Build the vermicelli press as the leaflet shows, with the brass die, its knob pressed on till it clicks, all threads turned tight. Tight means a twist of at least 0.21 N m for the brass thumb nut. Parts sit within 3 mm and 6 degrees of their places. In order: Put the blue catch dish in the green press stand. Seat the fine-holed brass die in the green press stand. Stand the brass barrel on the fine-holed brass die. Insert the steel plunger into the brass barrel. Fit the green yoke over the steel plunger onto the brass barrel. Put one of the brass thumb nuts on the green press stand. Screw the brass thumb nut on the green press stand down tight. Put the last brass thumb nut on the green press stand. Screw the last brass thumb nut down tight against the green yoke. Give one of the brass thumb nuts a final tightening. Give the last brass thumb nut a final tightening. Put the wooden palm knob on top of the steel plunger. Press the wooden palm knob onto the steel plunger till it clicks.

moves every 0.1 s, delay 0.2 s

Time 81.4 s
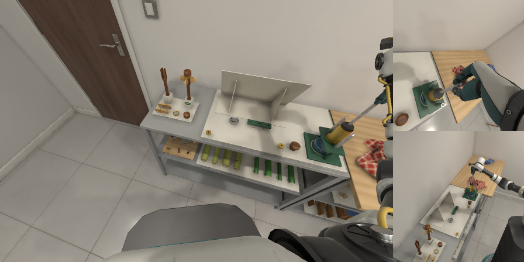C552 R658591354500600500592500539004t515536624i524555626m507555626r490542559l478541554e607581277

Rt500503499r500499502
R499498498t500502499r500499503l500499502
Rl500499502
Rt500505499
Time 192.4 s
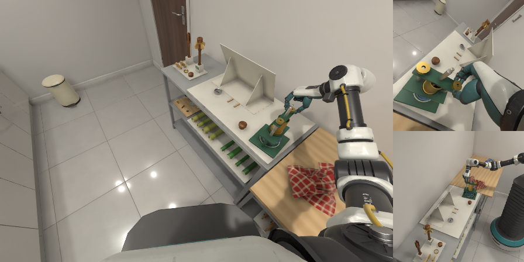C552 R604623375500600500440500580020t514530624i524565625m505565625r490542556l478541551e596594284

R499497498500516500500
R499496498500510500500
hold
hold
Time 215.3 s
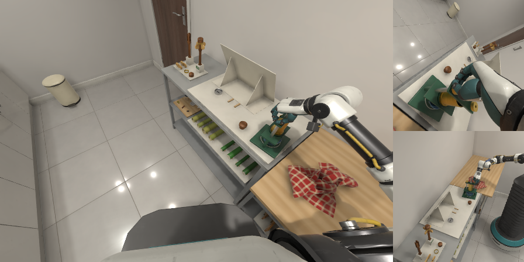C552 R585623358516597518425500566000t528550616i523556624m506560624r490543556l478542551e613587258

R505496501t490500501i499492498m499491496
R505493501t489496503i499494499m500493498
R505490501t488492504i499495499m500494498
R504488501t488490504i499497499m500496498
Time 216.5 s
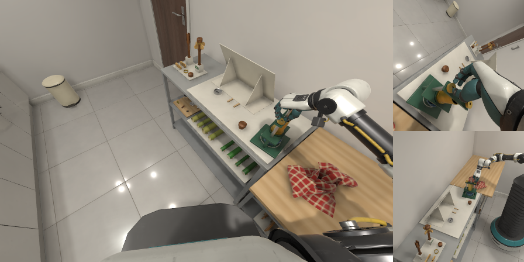C552 R585618358517597518426500567010t515534624i524559625m506560625r490541563l479540556e615581258

Rr500500502l500500502
R499500501r500500502
R498500501
Rl501499501
hold
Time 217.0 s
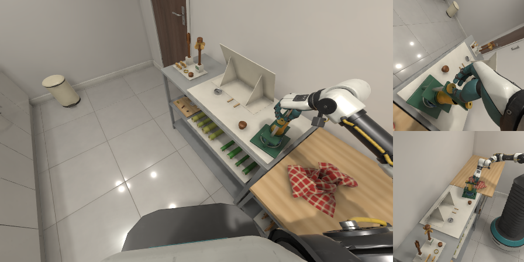C552 R585618359517597518426500567011t515534624i524559625m506560625r490541565l478540559e614581258

hold
Rt500487500i500513500m500513500
Rt500483500i500517500m500517500
hold
hold
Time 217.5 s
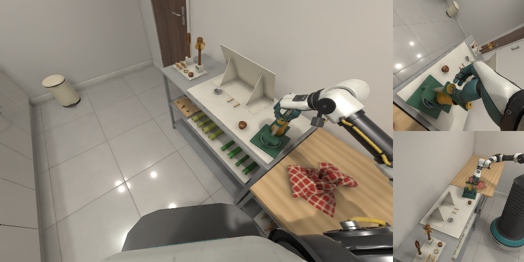C552 R585618359517597518426500567015t515532624i524562625m507562625r490541566l479539560e614582259

hold
hold
hold
hold
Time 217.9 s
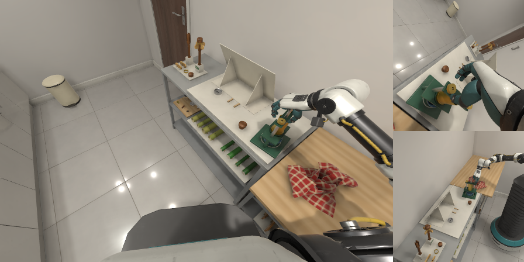C552 R585618359517597518426500567044t515517624i524576625m507577625r490541566l479539560e614582259

R499498500500497500500t500501500
R500498500500494500500t501505500i500498500m500498500r500500499l500500499
R501499500500489500500t500502500r500499500
R501499499500485500500t500504500r500500499
R501499499500481500500t500499500m500501500r500500501
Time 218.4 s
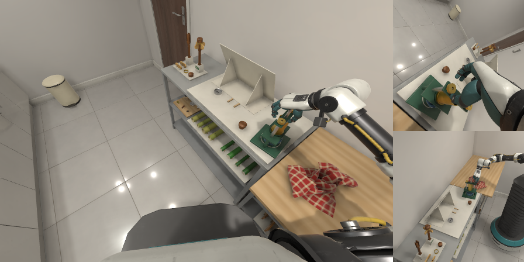C552 R586618359515597519422500563041t515519624i524575625m507576625r490541566l479539559e614582259

R501499499500480500500m500499500
R501499499500479500500l500500501
R502499499500480500500m500499500
R502499499500481500500
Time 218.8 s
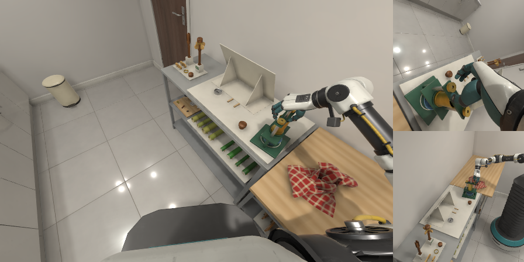C552 R586618359510597522409500541040t515519624i524574625m506575625r490540566l479539559e612584262

R501500499499483500500
R500502499499488500500
R500505499500493500500
R500508499500497500500
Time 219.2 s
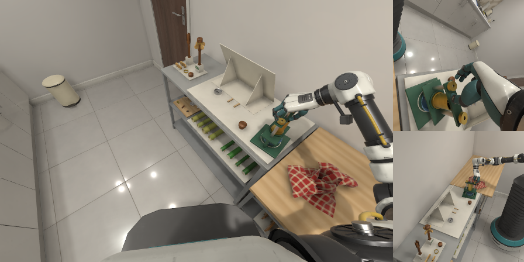C552 R587619358504597524401500516040t515519624i524574625m506574625r490540567l478539560e608588268

R499509498
R499506498
R499502499
hold
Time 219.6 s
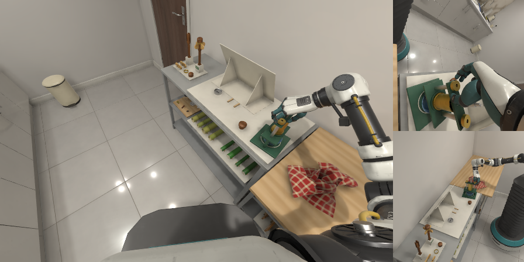C552 R587622358502597524401499512040t515519624i524574625m506574625r490540567l478539560e606591270

hold
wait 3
R499497499
hold
hold
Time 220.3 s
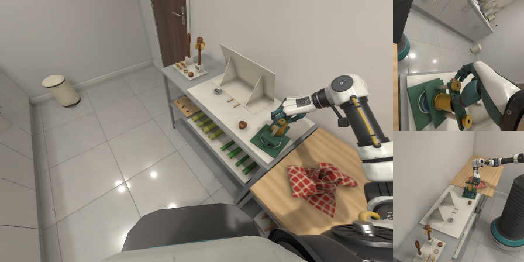C552 R587623358502597524401500512040t515519624i524574625m506574625r490540567l478539560e606591270

hold
Rt500511500i500488500m500489500
hold
Rt500511500i500488500m500488500
Rt501500500i499498499m500499499r500500499
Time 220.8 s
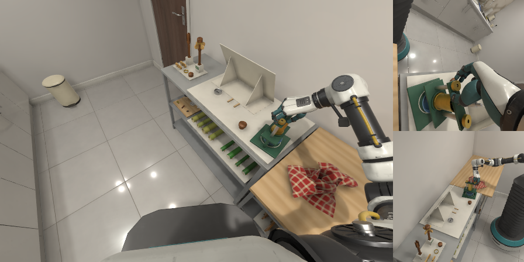C552 R587623358502597524401500512030t515524624i524569626m507569625r490540567l478539560e606591270

Rt501514496i498492497m499494497r500500498l501501498
Rt503528489i497486494m499488493r500500497l501500497
Rt504534485i497482493m499483492r500500497
Rt503532486i497481493r500500497l501500497
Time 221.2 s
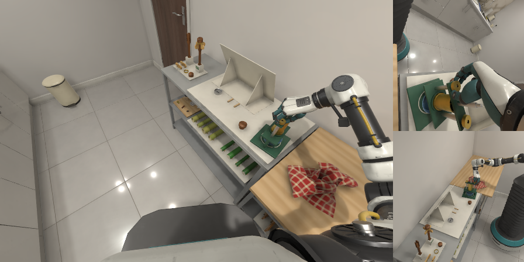C552 R587623358502597524401500512023t515528624i524566625m506566625r490540565l479539559e606591270

R499498499500503500500t503532486i497479493m500482492r500500497
R499498499500509500500r500500497l501500498
R499498499500515499500r500500497l500500498
R499498499500517499500l500500498
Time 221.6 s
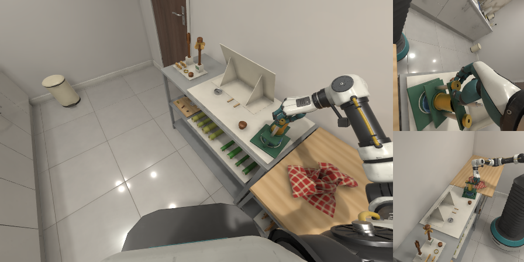C552 R587623358503597523401499515021t516530624i523566625m507566625r490540562l479539556e606591269

R499498499501517500500i497480493r500501497l500500498
R500498500501517500500
R500498500500514499500i497482493r500501498l500501498
Rt509533486m498481492r500501498
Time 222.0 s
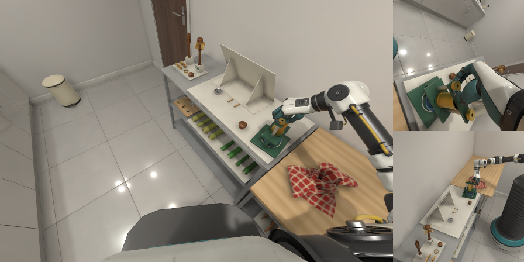C552 R587623358508597522407499536021t511530623i524564625m508566625r490541559l479539553e611587263

hold
hold
R501498501501505499500t512533485i497483494r499501499l500501499
R501498501501509499500
R500498501500511499500
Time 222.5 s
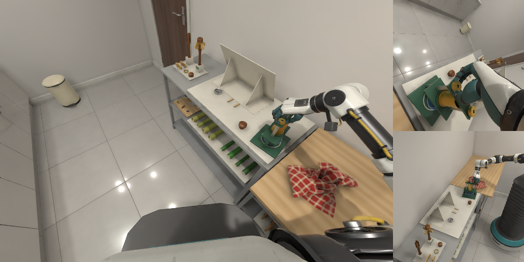C552 R587623358510597521410500545020t510530623i525563625m507566625r490542557l479540551e613585261

R500498500500510500500
Rt513533485i495483494r500501500l500501500
hold
R500498501500502499500
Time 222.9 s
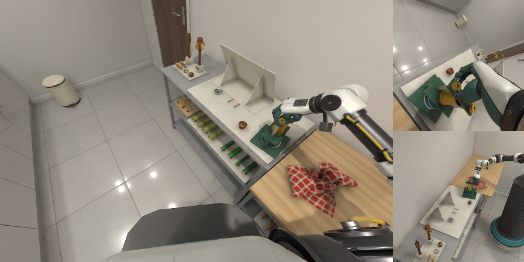C552 R587623358512597520416500555020t510530623i526563625m508566625r490542556l478541551e614583259

Rt515533485m498480491
hold
hold
R500498501500507499500
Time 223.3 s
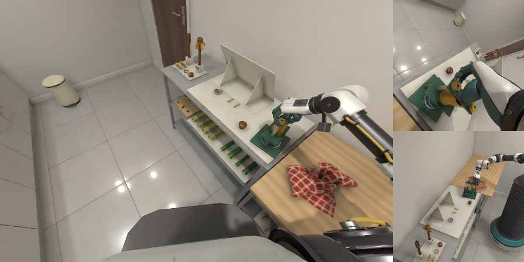C552 R587623358513597519417500556020t510530623i526563625m508567625r490543556l478542551e614582259

R500498501500512499500t515534484
R500498501501510500500
hold
Rt516534484
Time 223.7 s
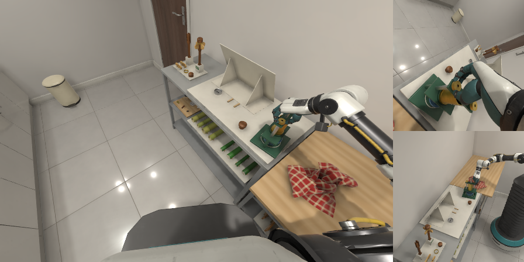C552 R587623358514597518421500562020t511530623i526563625m508567625r490543556l478542551e614582258

hold
hold
R500499501500505499500t517534483i495482493
R500499501500508499500
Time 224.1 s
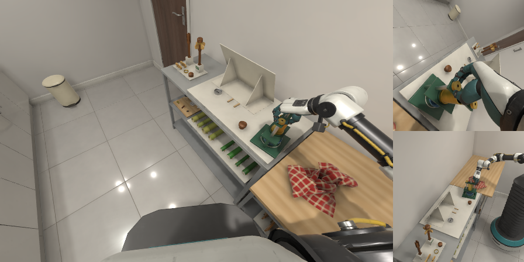C552 R587623358514597519423499564020t512530623i526563625m508567625r490543556l478542551e615581257

R500499501500507499500
hold
R503498502t499524490m498479490
Rt490509498i497485495m498484494
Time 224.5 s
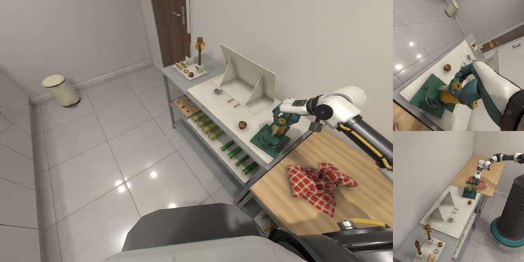C552 R586623358516597517427499568012t527536621i525561624m507566625r490543556l478542551e615582257

hold
R505496499t489504500i498488496m500489496
R505494500t489499502i499490497m501491497
R505490500t488494504i500493499m501493498
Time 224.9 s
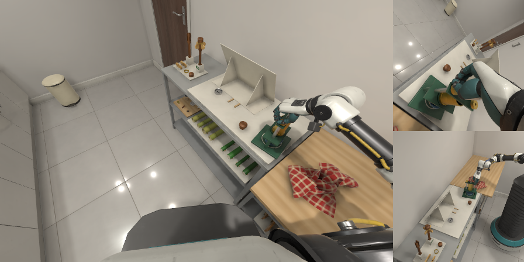C552 R586623358516597517428499569000t529553616i523557624m505558624r490543556l478542551e615582256

R504487500t487491504i500495499m500495498
R503485501t487491504i500495499m500496499
R501489500t490491504i500496499
R498491500t496492503i500503500m500506502r500498507l501497506
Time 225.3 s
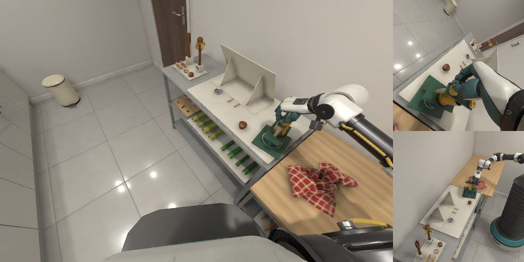C552 R587620358517597518428500570000t526549619i523557625m506556624r490543556l478542551e616578256

Ri500506501
Rt499494502
Rl500500502
Rr500500502l500500502
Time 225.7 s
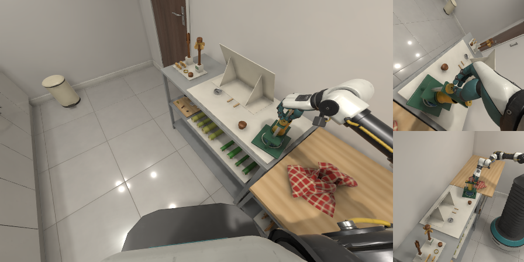C552 R587617358517597517428500570005t516538623i523557625m506558625r490541561l478540555e616575257

Rr500500502
Rt500489500i500511500m500511500r500500502l501500502
Rt500482500i500518500m500518500r500500502
hold
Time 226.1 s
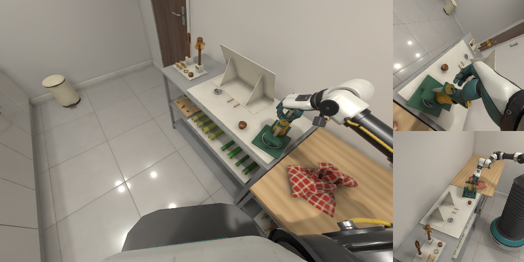C552 R587617358517597517428500570011t515534624i523560625m506560625r490541564l478539558e617575257

Rr500499501
hold
hold
hold
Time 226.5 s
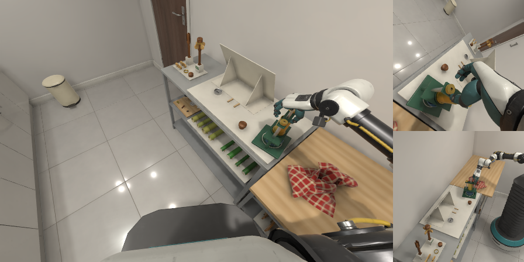C552 R587617358517597517428500570045t515517624i523577625m506577625r490540566l479539559e617575257

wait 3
R499491500t500504500i500499500m500499500
R500483501t500506500i500498500m500498500r500500498l500500498
R508472506497498502500t500503500m500499500r500500499l500499500
R516467511495496505500t500499500m500499500r500500501l500500501
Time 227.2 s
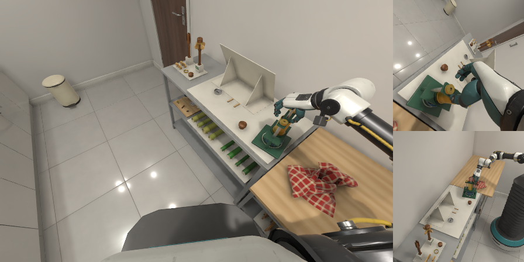C552 R587615358517597517428500570044t515518624i523577625m506577625r490540566l479539559e617574257

R521472518494494506500r500500501
R523482523494494505500
R521491525493494505500
R519504524493493504500
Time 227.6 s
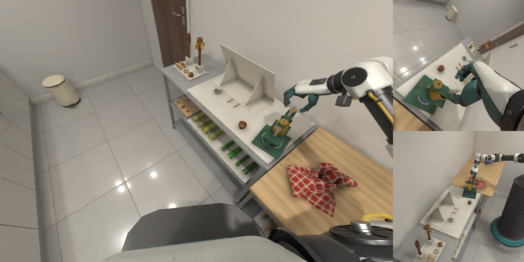C552 R594605363510599512425499566042t515519624i523575625m506576625r490540566l479539560e613580265

R518516522494491503500
R516524519494490503500
R515527513495491502500
R512527507497493501500
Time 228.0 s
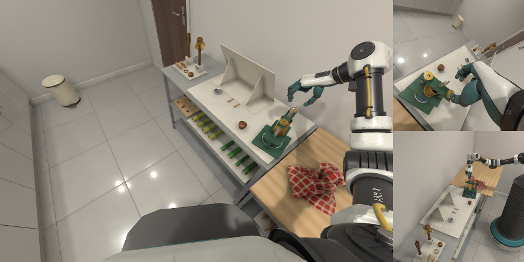C552 R602608372502600504418499557042t515518624i523575625m506576625r490540566l479539560e599588287

R507522501
R502513499
R500506498
hold
